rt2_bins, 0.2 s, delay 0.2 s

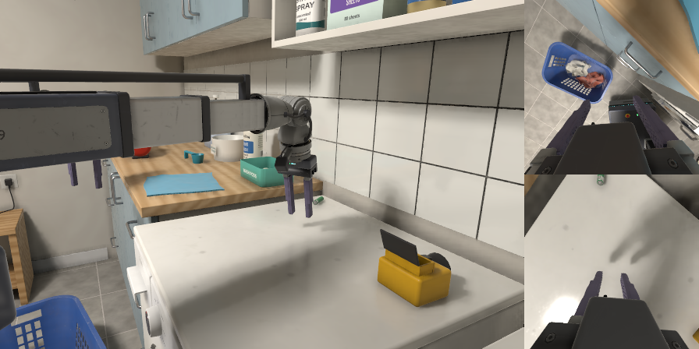R 631 -499 50, 20 -5 -98, -23 -97 0, 34. L 678 169 45, 0 0 -100, 0 -100 0, 80. Camera -163 -659 339, 92 30 -24, 31 -95 0

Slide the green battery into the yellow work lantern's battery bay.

0 161 126 128 128 128 128 148 128 128 128 128 128 128 0
